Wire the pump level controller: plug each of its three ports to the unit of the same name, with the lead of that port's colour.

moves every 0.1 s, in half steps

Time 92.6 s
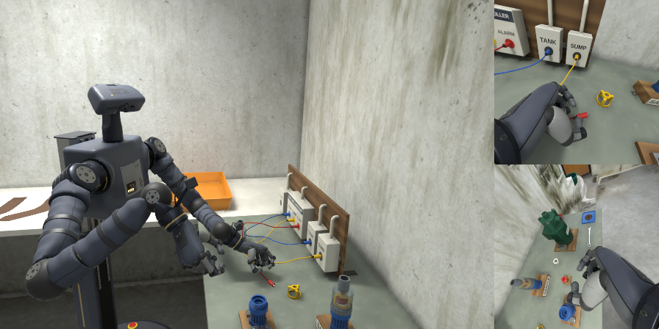C516 R489610424573560532510537408013t517527606i517567608m506543574r490540566l479539560e387619418 L522677514538571440416500446013t518473607i517433608m506456574r490460566l479461560e448652602

L497504498
L500500500
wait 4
L501498503
hold
hold
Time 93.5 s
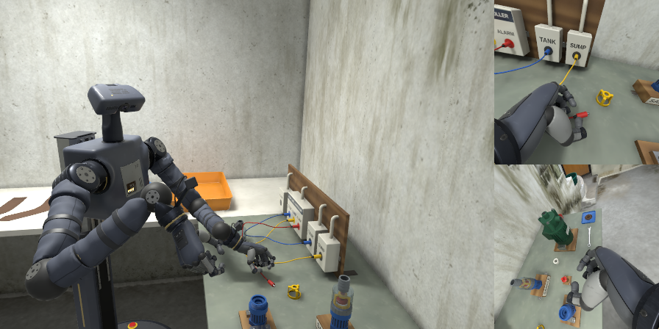C516 R489610424573560532510537408013t517527606i517567608m506543574r490540566l479539560e387619418 L521677514538571440415500447013t518473607i517433608m506456574r490460566l479461560e448653602

hold
L504504498503500502500
L508508496507500504500
L512514493512500508500
L514520490515498510500
L518522488517498511500
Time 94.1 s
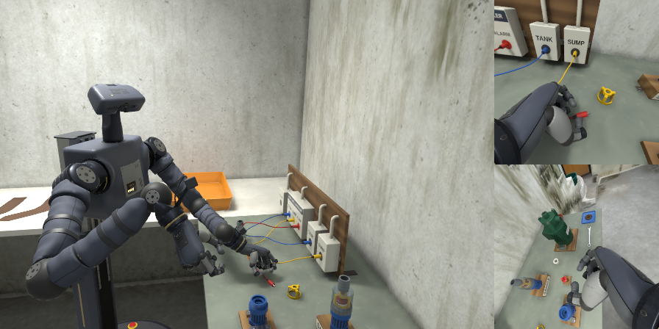C516 R489610424573560532510537408013t517527606i517567608m506543574r490540566l479539560e387619418 L524680513534577446416500446013t518473607i517433608m506456574r490460566l479461560e450651597

L517524489517498511500
L513526492514500507500
L506528494508500506500
L504526498
L500522500
